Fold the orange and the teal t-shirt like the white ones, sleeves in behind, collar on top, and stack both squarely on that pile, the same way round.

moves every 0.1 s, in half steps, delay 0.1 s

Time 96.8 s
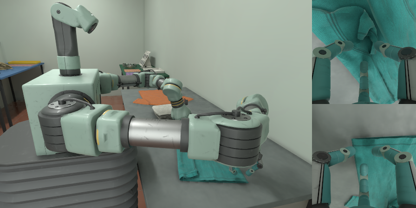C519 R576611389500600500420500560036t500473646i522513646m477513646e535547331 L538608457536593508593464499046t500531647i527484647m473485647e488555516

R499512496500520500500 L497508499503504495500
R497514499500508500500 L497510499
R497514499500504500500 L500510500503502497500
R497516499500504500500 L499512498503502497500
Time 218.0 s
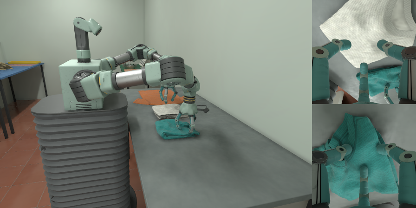C519 R542613473500600500428500430053t500466647i530518647m470518646e511527415 L519594542500600500596500528056t500536647i531483647m469482647e472521592

R498516501
R498512501
R497508499t500499500
Rm499499501
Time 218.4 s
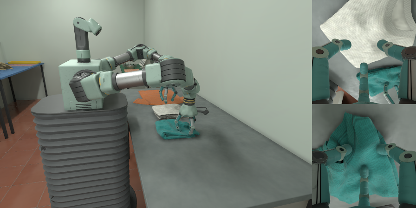C519 R542615473500600500428500430053t500466647i530518646m471518646e512529416 L519594542500600500596500528056t500536647i531483647m469482647e472521592

hold
Rm498499502
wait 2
Rt500503500i497498500m502498500
Rt500509498i489494497m510493497
Rt500515496i482490494m517489494
Rt500513496i484491494
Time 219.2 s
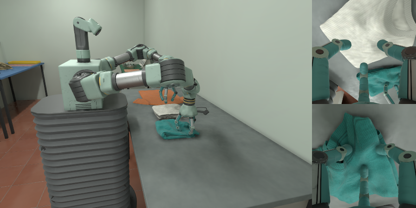C519 R542615473499600500428500430047t500468646i527516646m472517646e512529416 L519594542500600500596500528056t500536647i531483647m469482647e472521592

Rt500507498i493496498m508495498
Rt500502500i500500501m501499501
Rt500499502i503502503m498501503
Rt500499502i504502503m497502503
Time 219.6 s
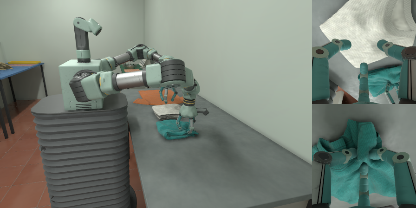C519 R542616473499600500428500430022t500478644i515509642m484509642e512529416 L519594542500600500596500528056t500536647i531483647m469482647e472521592

Rt500498501m496502502
Rt500496501i505503502m494504503
Rt500494501i508504502m491505503
Rt500494501i508505502m491505503
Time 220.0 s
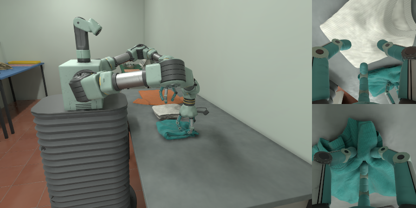C519 R542615473500600500428500430029t500475645i519511645m482510644e512529416 L519594542500600500596500528056t500536647i531483647m469482647e472521592

Rt500494501i507504501m490506503
Rt500495501i506503501m490506503
Rt500501500i498499500m498501502
Rt500507498i491495497m505497499
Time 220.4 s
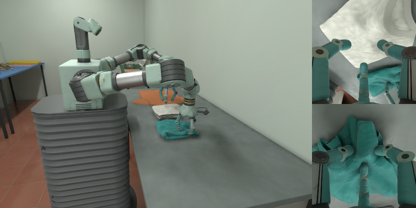C519 R542615473500600500428500430042t500469646i526515646m478513645e512529415 L519594542500600500596500528056t500536647i531483647m469482647e472521592

Rt500514496i484490494m512493496
Rt500515494i481489491m516490493
Rt500515494i482490491m517490492
Rt500509497i490494496m510494496
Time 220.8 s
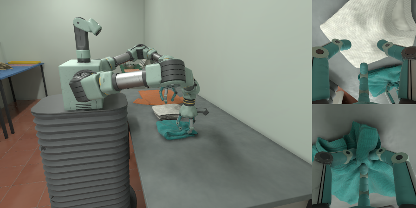C519 R542616473499600500428500430015t500481643i512507641m488507641e512529416 L519594542500600500596500528056t500536647i531483647m469482647e472521592

Rt500506499i495497499m506497499
Rt500505499m505497499
Rt500507498i493496497m508496497
Rt500509497i491495496m509494496
Rt500512495i488493494m512493494
Rt500516492i483490489m517490489
Rt500518491i480489487m520488487
Rt500520490i479488485m522487485
Rt500520489i478487484m522487484
Rm522487484
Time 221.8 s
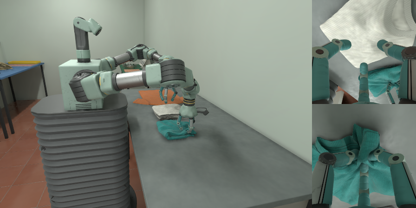C519 R542616473500600500428500430010t500484644i510506642m490506642e512529416 L519594542500600500596500528056t500536647i531483647m469482647e472521592

Rt500520489
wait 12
R499500498509502501500 L501498491500508500500
R499500496516502503500 L505498482500516500500t500499500
R500498494523500505500 L508498472500522500500
R499496492525500505500i478487484 L508498466500524500500
R499494492527500504500 L511498461500524500500
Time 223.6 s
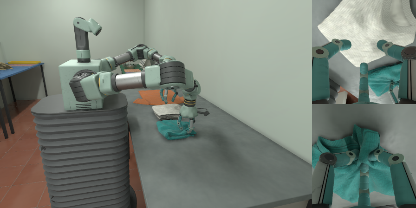C519 R542615473498600507428503431010t500484644i510506642m490506643e511531412 L520594540500600500598500521055t500536647i531483647m469482647e473521590

R500492494527500504500 L511500456500524500500i499500500
R500492494527500504500m522486483 L516500451499522498500
R500490494527500506500 L518502444499522498500
R500492494527500506500 L520504437499524498500
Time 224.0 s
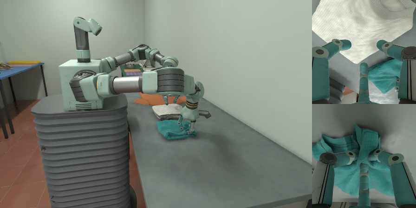C519 R542615473495598521428511432009t500484644i510506642m490506643e509535403 L522594533500600500600500508055t500535647i531483647m469482647e477521585

R498492494527500506500 L520504431500524500500
R499492496527500504500 L520506426500520500500
R499494496525500505500 L522506424500516500500
R499494498518500503500t500521488m523487483 L522510424500514500500
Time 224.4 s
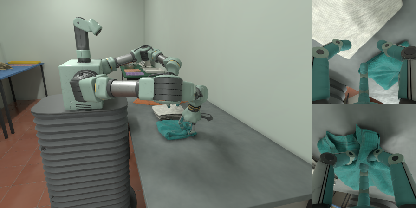C519 R542614472492593536427519434009t500484645i510505642m490506643e506540396 L526595522500600500600500495055t500535647i530483647m469482647e482522575

L522514426499514498500
L522518430499514498500
L519518435499514498500
Ri478488484 L517518442500512500500
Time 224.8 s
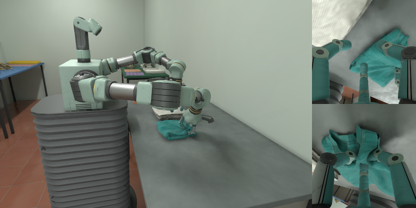C519 R542613472491590543427523436009t500484645i510505642m490505643e505542393 L530598509500600500599500487055t500535647i530483647m469482647e487525563

L515516447500512500500
L513516454500512500500
L510512459499514498500
L508512466499514498500
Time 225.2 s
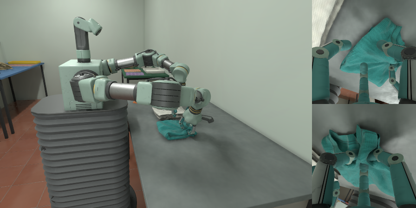C519 R542613472491590543427523436009t500484645i510505642m490505643e505542393 L533601499500600501598500479055t500535647i530483647m469482647e489528553

L505510471499512498500
L503506482
L501502491500504500500
hold
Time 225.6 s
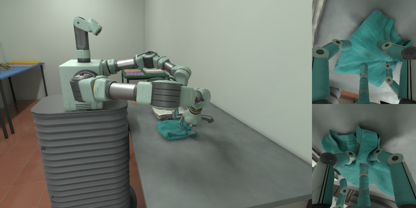C519 R542613472491590543427523436009t500484645i510505642m490505643e505542393 L535603494500600500596500473055t500535647i530483647m469482647e490530547

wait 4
R497498503 L497496503
R496498506 L496496506
hold
hold
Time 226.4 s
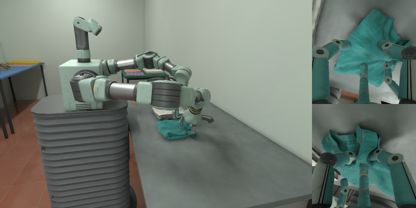C519 R542613472491590543427523436009t500484645i510505642m490505643e505542393 L535603494500600501596500472055t500535647i530483647m469482647e490530547

hold
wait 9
L498510501
L501522497
R498498501 L501532497
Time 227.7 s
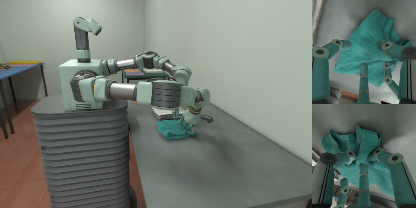C519 R542613472491590543427523436009t500484645i510505642m490505643e505542393 L535604494500600501596500472055t500535647i530483647m469482647e490530547

L503534497
R498500501 L502530499
L500526500
L498524501
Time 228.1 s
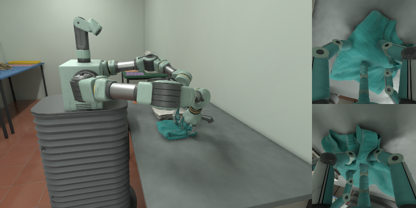C519 R542614472491590543427523436009t500484645i510505642m490505643e505543393 L536610493500600500596500472055t500535647i530483647m469482647e491534546

L496522501
R496498501 L498518501
L496516501
R496500501 L496514501
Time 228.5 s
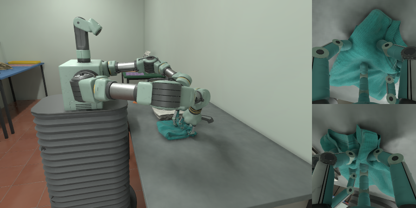C519 R542614472491590543427523436009t500484645i510505642m490505643e505543393 L536614493500600501596500472055t500535647i530483647m469482647e491537545

L496514501
Lm499500500
hold
L499508503500500500500t500497499i496502499m502502500
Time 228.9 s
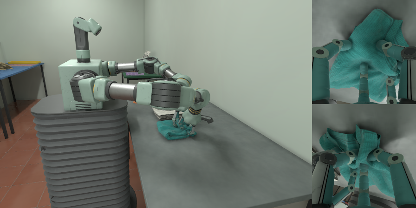C519 R542614472491590543427523436009t500484645i510505642m490505643e505543393 L536615493500600500596500472054t500535647i530483647m470482646e492538545

R499498503 Lt500491498i489506497m510506498
L497506503t500486496i482511493m517510495
Lt500485495i482511492m518511493
Lt500486495i483510492m517510493
